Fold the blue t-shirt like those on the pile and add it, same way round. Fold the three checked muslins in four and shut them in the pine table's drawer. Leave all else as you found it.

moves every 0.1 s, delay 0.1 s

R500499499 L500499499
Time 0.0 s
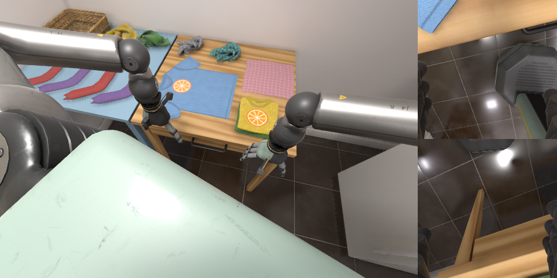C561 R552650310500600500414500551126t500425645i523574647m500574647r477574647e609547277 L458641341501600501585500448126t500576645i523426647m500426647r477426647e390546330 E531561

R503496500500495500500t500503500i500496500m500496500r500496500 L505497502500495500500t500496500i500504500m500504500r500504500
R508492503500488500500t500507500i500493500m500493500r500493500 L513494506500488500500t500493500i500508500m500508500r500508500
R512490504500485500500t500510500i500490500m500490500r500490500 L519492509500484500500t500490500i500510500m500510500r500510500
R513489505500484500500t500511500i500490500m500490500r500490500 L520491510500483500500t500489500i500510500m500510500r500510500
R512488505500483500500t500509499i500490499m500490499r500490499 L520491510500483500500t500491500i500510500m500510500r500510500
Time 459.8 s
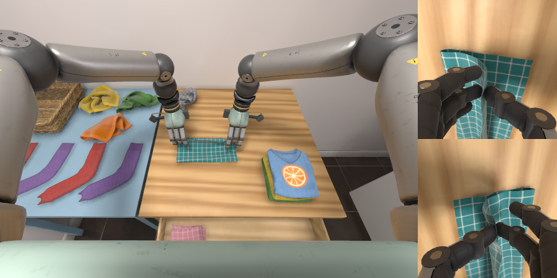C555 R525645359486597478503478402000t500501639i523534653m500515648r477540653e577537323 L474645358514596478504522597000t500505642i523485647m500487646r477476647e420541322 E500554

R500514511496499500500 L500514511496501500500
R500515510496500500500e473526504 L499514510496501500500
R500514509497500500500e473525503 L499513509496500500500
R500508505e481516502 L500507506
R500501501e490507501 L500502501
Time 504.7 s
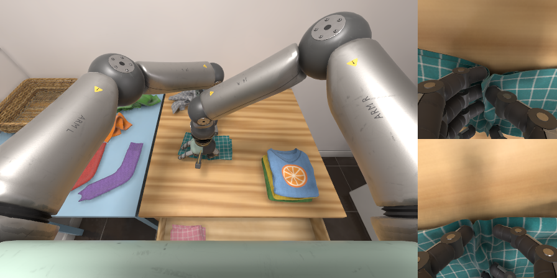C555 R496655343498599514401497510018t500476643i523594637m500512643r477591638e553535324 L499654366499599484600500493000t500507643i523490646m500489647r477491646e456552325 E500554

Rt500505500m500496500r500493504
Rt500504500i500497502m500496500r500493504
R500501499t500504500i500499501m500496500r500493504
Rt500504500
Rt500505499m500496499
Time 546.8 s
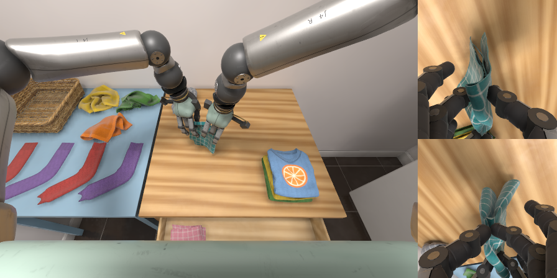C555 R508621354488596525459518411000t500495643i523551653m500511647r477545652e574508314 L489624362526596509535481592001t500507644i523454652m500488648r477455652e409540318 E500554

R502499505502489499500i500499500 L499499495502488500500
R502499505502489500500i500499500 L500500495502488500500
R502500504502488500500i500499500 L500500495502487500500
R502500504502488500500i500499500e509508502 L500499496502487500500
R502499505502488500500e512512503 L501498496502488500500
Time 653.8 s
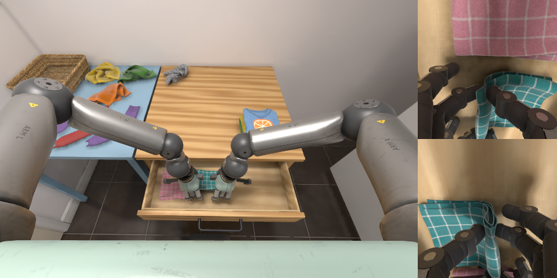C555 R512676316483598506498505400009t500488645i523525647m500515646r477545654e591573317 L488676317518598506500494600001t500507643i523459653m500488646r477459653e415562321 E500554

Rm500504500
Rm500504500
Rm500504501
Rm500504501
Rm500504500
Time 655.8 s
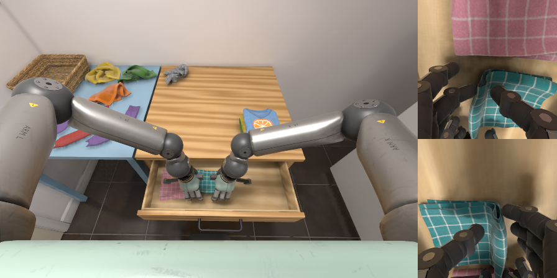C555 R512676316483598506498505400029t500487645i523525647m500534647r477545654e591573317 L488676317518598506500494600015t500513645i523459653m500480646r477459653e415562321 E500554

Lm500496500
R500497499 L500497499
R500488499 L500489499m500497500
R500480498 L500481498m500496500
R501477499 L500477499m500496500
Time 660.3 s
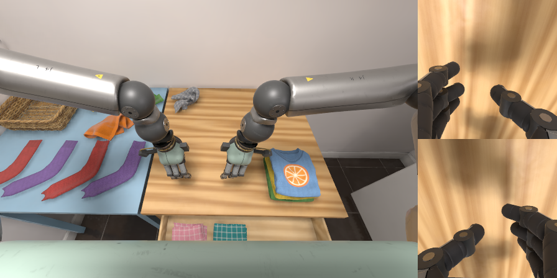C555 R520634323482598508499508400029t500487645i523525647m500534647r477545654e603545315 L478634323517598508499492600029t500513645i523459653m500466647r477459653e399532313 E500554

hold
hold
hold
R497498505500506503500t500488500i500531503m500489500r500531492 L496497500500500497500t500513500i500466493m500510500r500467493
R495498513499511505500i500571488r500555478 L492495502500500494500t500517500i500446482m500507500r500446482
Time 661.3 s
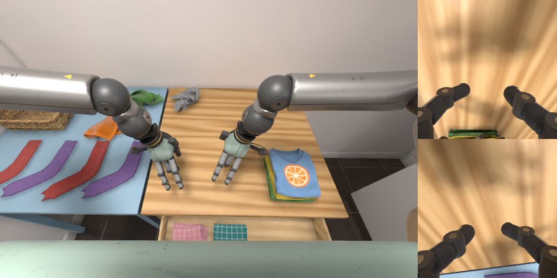C555 R516633331473596511474504403030t500476645i523595635m500524647r477599633e606549313 L474632325530595507499493600039t500529645i523406636m500472647r477405635e385536303 E500554

R494498514499513507500 L490495503499500492500i500495496
R494498515499513507500 L490495503500500492500r500498498
R494498514499513506500 L491495502500501493500
R493498514499514506500 L491495502500501493500i500498498
R494498514499513507500 L491495502500500493500
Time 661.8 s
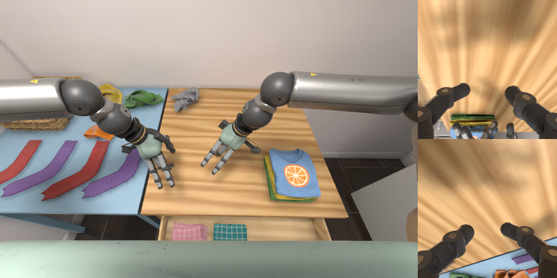C555 R512633340465592516451497413030t500476645i523602629m500523647r477603629e608552312 L468629327543590506499494600040t500529645i523399631m500472647r477398630e374540291 E500554

R493498514499513507500 L490494502499500492500
R494498514499513506500e500504500 L491494503499500492500
R493498514499513507500e500503500 L491495503500500493500
R494498514499514507500 L491495502500500493500
R494498514499514506500 L491495502499501493500
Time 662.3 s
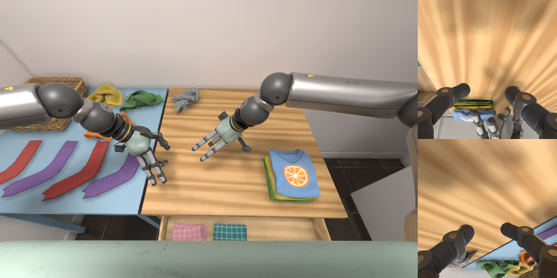C555 R508632348459588523431487428030t500475645i523602629m500523647r477603629e608555311 L463626329555583505498495600040t500529645i523399631m500472647r477397629e367543281 E500554

R493498514499513506500 L491494503499501492500
R490500516499513507500 L492495503500500492500
R487502517499513507500 L494496503500500493500
R485503518499513506500 L497496503500500493500
R484504519498513507500 L497497504499500493500
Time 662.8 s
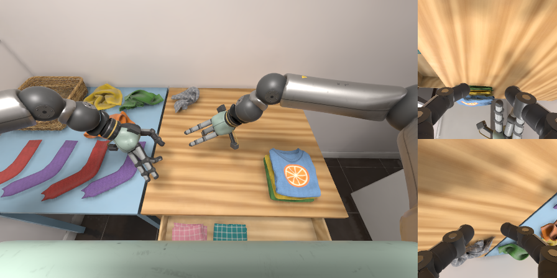C555 R503632358456584532418476449030t500475645i523602629m500523647r477603629e606559313 L459623331567575504499496600040t500529645i523399631m500472647r477397629e363546273 E500554

R483504520499514507500 L497497503499501493500
R483504519499514506500 L498497503500501492500
R484504518499513506500 L498497503500500492500
R484504518499513507500 L497497503500500493500
R483503519499513507500 L497496504500500493500
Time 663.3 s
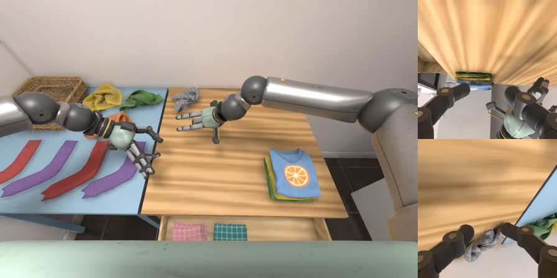C555 R493634369455580541411464472030t500475645i523602629m500523647r477603629e597566316 L457622333577564502499498600040t500529645i523399631m500472647r477397629e362548270 E500554

R483504519499513506500e480509506 L498496504500500493500
R484504519499513506500e479507506 L498497503499500493500
R484504519499513507500 L497497503499501492500
R484504519500514507500 L497497503500500492500
R483504519499514506500 L498497503500500493500
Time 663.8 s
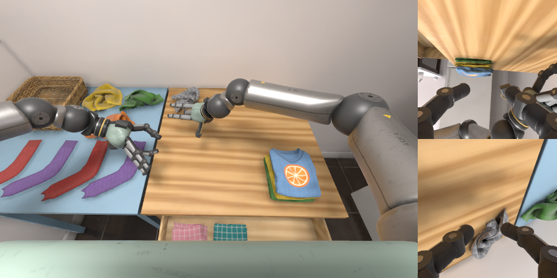C555 R485636380457576549412454493030t500475645i523602629m500523647r477603629e586571319 L456620335584554501499499600040t500529645i523399631m500472647r477397629e361550269 E500554

R483503519499513506500 L498497503500500493500
R483504519499513507500 L498497504500501493500
R484504519499513507500 L497496504500501493500
R484504519499513506500 L498496503500500493500
R484507519500511505500 L499497503500500494500
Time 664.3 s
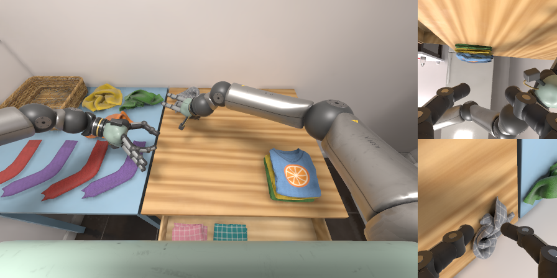C555 R474640392462572558421442519030t500475645i523602629m500523647r477603629e572577320 L454619338591541500501499600040t500529645i523399631m500472647r477397629e362552269 E500554

R486513519500508504500 L499498503499500496500
R487520520500504502500 L500497503500500497500
R490522518e468504498 L501497503500500499500e502497505
R495514510e480501498
R499503503
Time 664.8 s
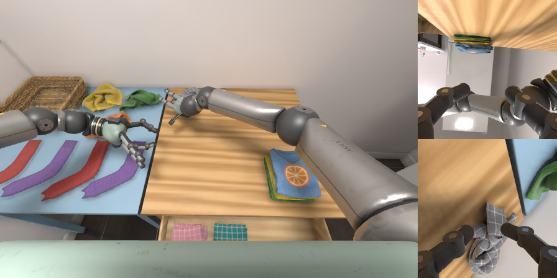C555 R466648404466571562427438529030t500475645i523602629m500523647r477603629e556581320 L453617340594534499501500600040t500529645i523399631m500472647r477397629e362553271 E500554

hold
R502499498
hold
hold
hold
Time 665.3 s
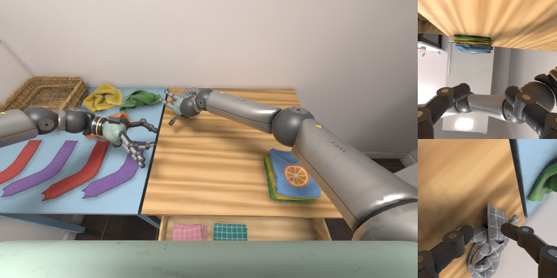C555 R465650405465570562427438529030t500475645i523602629m500523647r477603629e555581320 L453617340594534499501500600040t500529645i523399631m500472647r477397629e362553271 E500554

hold
hold
R499501502
R497502505
R495503506
R495502507500501501500
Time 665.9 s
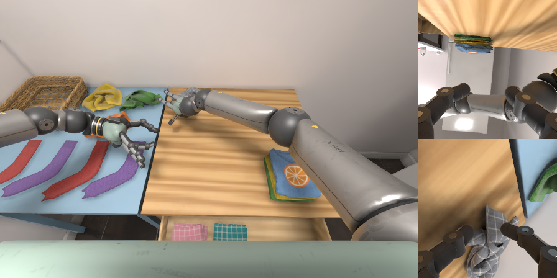C555 R464651407465570562427438529030t500475645i523602629m500523647r477603629e552581319 L453618340594534499501500600040t500529645i523399631m500472647r477397629e362553271 E500554

R496502507
R496500507
R495499507
R495499507
R495500507
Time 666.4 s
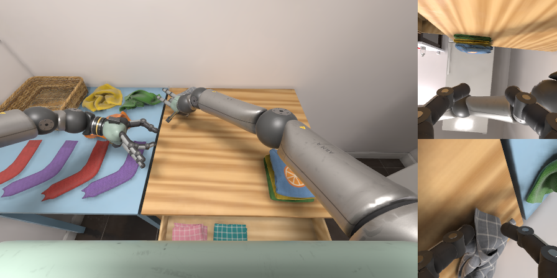C555 R461652411465570562428438530029t500476645i523602629m500523647r477603629e544581318 L453618340594534499501500600040t500529645i523399631m500472647r477397629e362553271 E500554

R496500506t500499500
R498499503
R500499500
Rt500498501
hold
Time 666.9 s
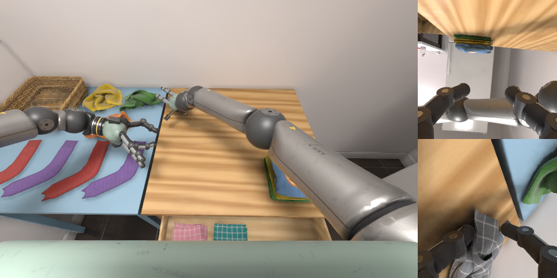C555 R459652414465570562428438530029t500476645i523602629m500523647r477603629e537580317 L453618340594534499501500600040t500529645i523399631m500472647r477397629e362553271 E500554

Rt500497501
Re496504498
Re497509496
Re497513495
R501500498e497512494
Re497512494
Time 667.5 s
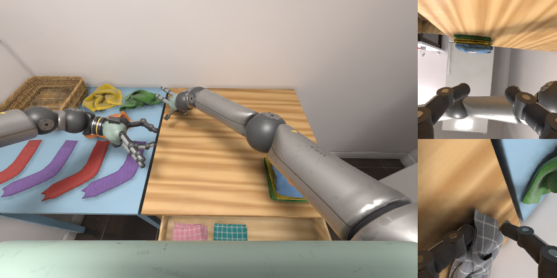C555 R459652414465570562428438530029t500476645i523602629m500523647r477603629e538583316 L453617340594534499501500600040t500529645i523399631m500472647r477397629e362553271 E500554

Rt500497501e496512493
Rt500496501e495512492
Re494512492
Re494511492
R501500498500499500500e493510492
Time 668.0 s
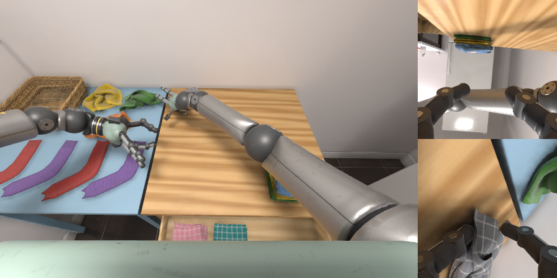C555 R459652414465570563428438530029t500476645i523602629m500523647r477603629e537590312 L453617340594534499501500600040t500529645i523399631m500472647r477397629e362553271 E500554

R500500499e491504495
R499501500e489496499
R498501502t500496501e488492501
R498501503e487490501
R498501503t500495501
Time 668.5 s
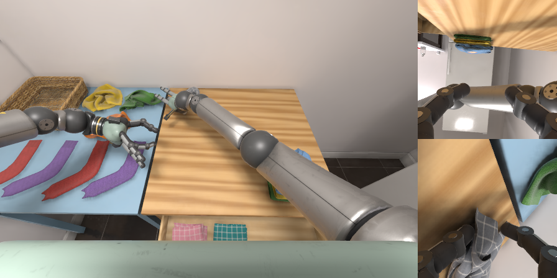C555 R458652415465570562427438529029t500476645i523602629m500523647r477603629e534592310 L453617340594534499501500600040t500529645i523399631m500472647r477397629e362553272 E500554

R498501502
R499501503
R499501502
R500501501
Rt500494501
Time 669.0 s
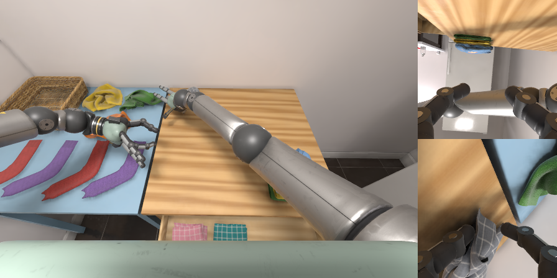C555 R457652417465570562427438529029t500476644i523602629m500523647r477603629e529587311 L453617340594534499501500600040t500529645i523399631m500472647r477397629e362553272 E500554

hold
Rt500494502
R502500498t500492502m500502500
R506496495t500488502m500505500
R512493488t500487501e534524502
R516491483t500489501e538525501
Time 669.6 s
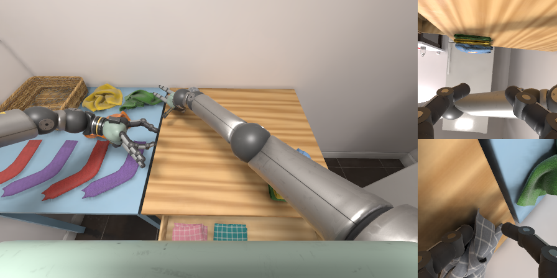C555 R457651417465570562427438529034t500473645i523602629m500525647r477603629e530588311 L453617340594534499501500600040t500529645i523399631m500472647r477397629e363553271 E500554

R516489481t500492500
R519486478t500499500
R522485476501498500500t500505499
R521486480504493499500t500507499
R519487485507489499500
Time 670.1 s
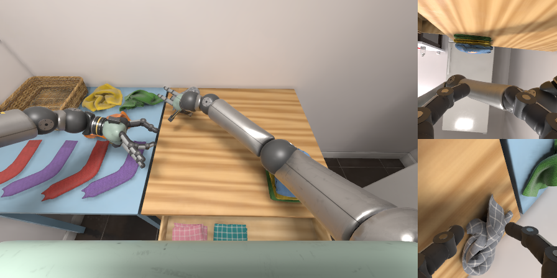C555 R466645406464570562427438528046t500465646i523602629m500528647r477603629e552601308 L453617340594534499501500600040t500529645i523399631m500472647r477397629e362553271 E500554

R519489487508488499500
R518490486508487499500
R518488486508487498500
R518489485508487498500
R518489486508487499500
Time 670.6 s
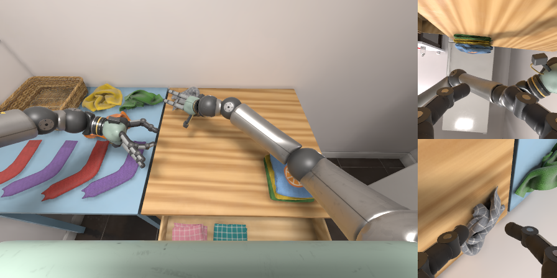C555 R476639398452562563422438502040t500470645i523602629m500528647r477603629e572606304 L453617340594534499501500600040t500529645i523399631m500472647r477397629e362553271 E500554

R519489487508487499500
R519488487508487499500
R518489486508487499500
R518489486508487499500
R518489486508487499500
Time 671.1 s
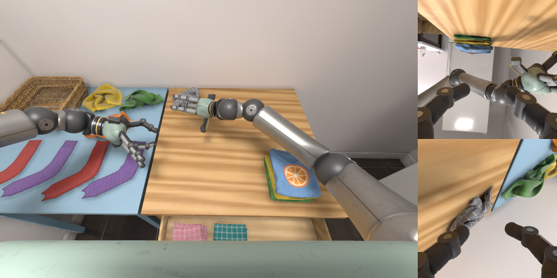C555 R484634392440554559423442475040t500470645i523602629m500528647r477603629e589605300 L453617340594534499501500600040t500529645i523399631m500472647r477397629e362553271 E500554

R518489487508487499500
R517489488508487498500
R516490489508488498500
R516491490508488499500
R516492490508487499500
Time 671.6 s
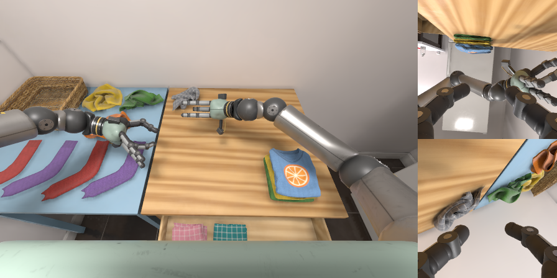C555 R493628385428548551430450449040t500470645i523602629m500528647r477603629e602601296 L453617340594534499501500600040t500529645i523399631m500472647r477397629e362553271 E500554

R516491491508487499500
R515492491508487499500
R515492491508487498500
R515491491508487498500
R515491491508487499500
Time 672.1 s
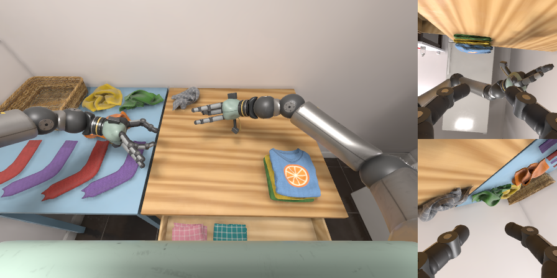C555 R502623379418543538446463424040t500470645i523602629m500528647r477603629e610595294 L453617340594534499501500600040t500529645i523399631m500472647r477397629e362553271 E500554

R515492491508487499500
R515492492508487498500
R514492492507487498500
R514491491507487499500
R515491490508487499500
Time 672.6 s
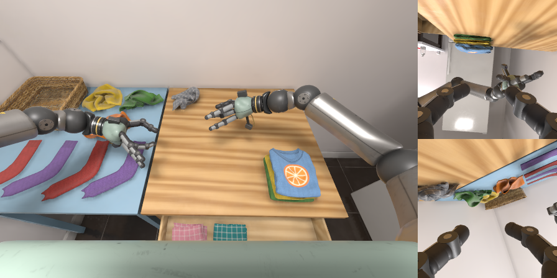C555 R509620375412541525464476410040t500470645i523602629m500528647r477603629e616589294 L453617340594534499501500600040t500529645i523399631m500472647r477397629e362553271 E500554

R515491491508488499500
R515491491508487499500
R514492491508487498500
R514492491508487498500
R512493492507489499500
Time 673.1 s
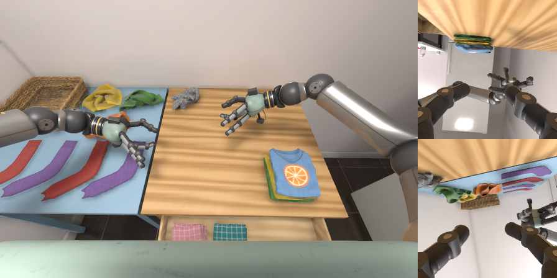C555 R518615369409541507489493401040t500470645i523602629m500528647r477603629e619581295 L453617340594534499501500600040t500529645i523399631m500472647r477397629e362553271 E500554

R507495495504494499500
hold
hold
R500499499
hold
hold
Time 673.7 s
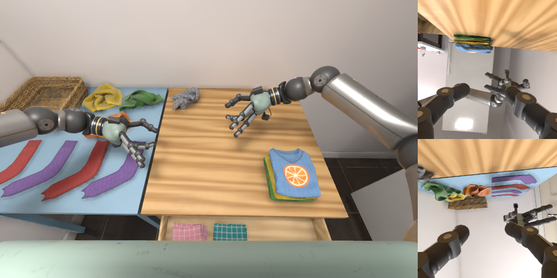C555 R521613367409542501499499400040t500470645i523602629m500528647r477603629e619578297 L453617340594534499501500600040t500529645i523399631m500472647r477397629e362553271 E500554

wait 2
R499499499 L501501510499497506500t500497500i500498498m500503500
L503503521498493511500t500498499m500503499
L504503525498492513500t500495499i500500499m500508498r500502502
L504504525498493514500t500497500i500498498m500503500r500499500
L504503525498493514500t500498500m500502500r500501500
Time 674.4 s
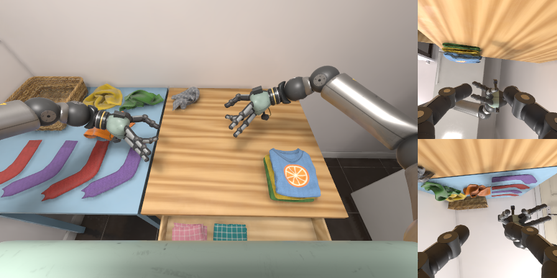C555 R521613367409542501499499400040t500470645i523602629m500528647r477603629e619578297 L453619348589546506492502600034t500527645i523400631m500476646r477398629e363551275 E500554

R501499498 L503504525498492514500t500495499i500498498m500506499r500502501
L503504525498492514500t500499500i500497497m500500501r500500499
L504504524497492514500i500496496m500498501r500496496
L504503525498492514500i500496496r500496496
L504504525498493513500m500498500
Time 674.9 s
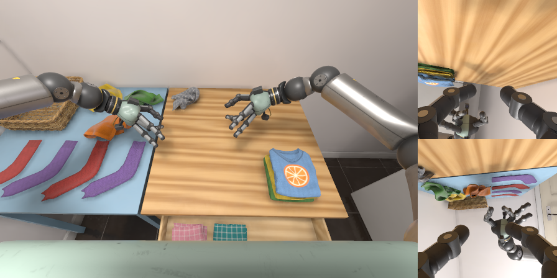C555 R521613367409542501499499400040t500470645i523602629m500528647r477603629e619578297 L455622363572568514477503597028t500524644i523402633m500479647r477402633e370546286 E500554

L504506528498493513500e525487531
L504509529498492514500
L504511531498492514500
L503512531497492514500i500496496
L503511531497492513500r500496496
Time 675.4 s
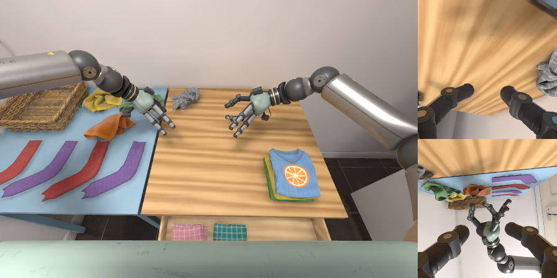C555 R521613367409542501499499400040t500470645i523602629m500528647r477603629e619578296 L456628379550584520463500593030t500524645i523402633m500477647r477403634e383541302 E500554

R500499499 L504511532498492513500
L503512532498493514500i500494494
L503512532498493514500
L503514531499494510500r500496497
L503517531499496507500i500496496
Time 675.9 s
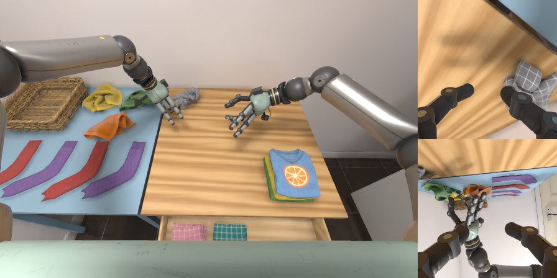C555 R521613367409542501499499400040t500470645i523602629m500528647r477603629e619578296 L457635397525595520451494587030t500524645i523401633m500477647r477403634e408540318 E500554

L501519531
L501518529r500496496
L500510517
Lr500496497
L498498499i500496496r500498498
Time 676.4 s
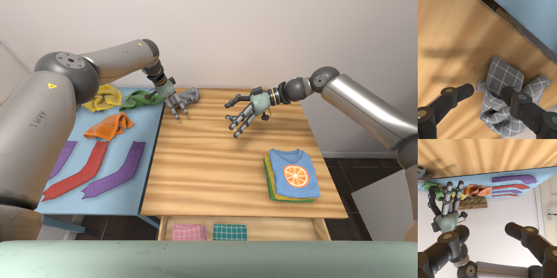C555 R520614367409542501499499400040t500470645i523602629m500528647r477603629e619578296 L458644412518596519449493586030t500524645i523402633m500477647r477401632e433551325 E500554

Lr500496497
hold
Lr500499499
Li500496496
L499499497r500499499
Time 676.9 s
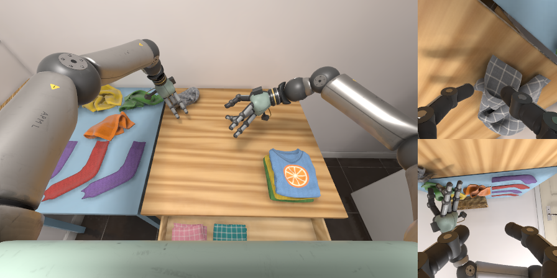C555 R520613367409542501499499400040t500470645i523602629m500528647r477603629e619578296 L458644413518596520449492585030t500524645i523402633m500477647r477398630e433552325 E500554

hold
L499498497
Li500496496
hold
hold
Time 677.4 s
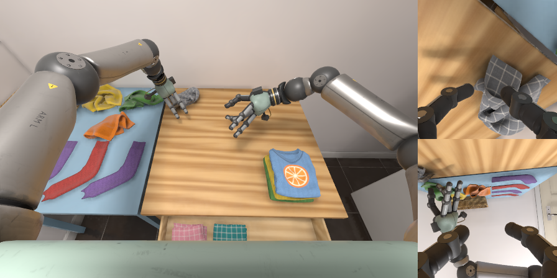C555 R520613367409542501499499400040t500470645i523602629m500528647r477603629e619578296 L458644413518596520449492585030t500524645i523402633m500477647r477399631e432551325 E500554

L500505499
L501510501i500496496
L502512502
L502512502
L501512501e515516499
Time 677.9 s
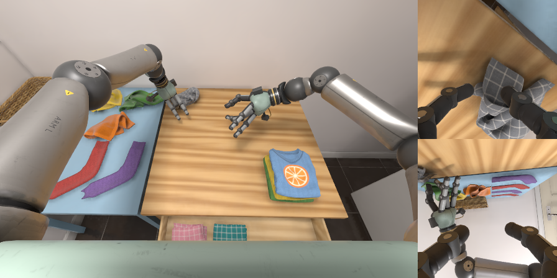C555 R520613367409542501499499400040t500470645i523602629m500528647r477603629e619578296 L459648414518596520449492585030t500524645i523403634m500477647r477399631e437555325 E500554

Re499498503 L500512500i500496496e513516499
L498512500e514518498
L498510499e515519497
L498506498e510514498
Li500496497e505507499
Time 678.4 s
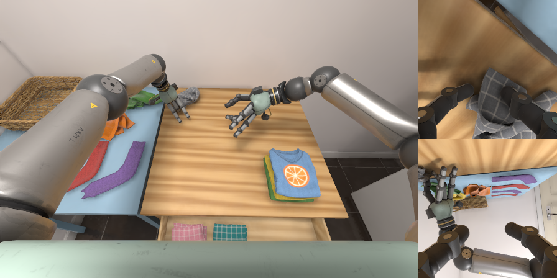C555 R520613367409542501499499400040t500470645i523602629m500528647r477603629e619577296 L459655416518596520449492586030t500524645i523403634m500477647r477399631e443563325 E500554

L499499497
hold
L499499496i500496496
L499499496
L499500496i500496497
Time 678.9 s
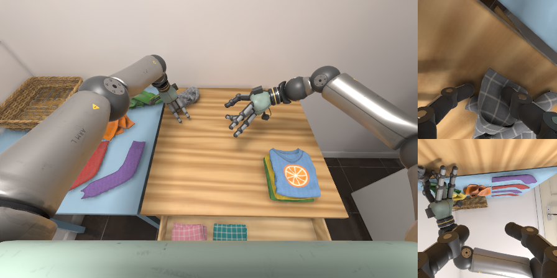C555 R520613367409542501499499400040t500470645i523602629m500528647r477603629e619577296 L459655416518596520449492585030t500524645i523400632m500477646r477399631e444564325 E500554

L499500497i500497498
L499500497i500496497
hold
hold
hold
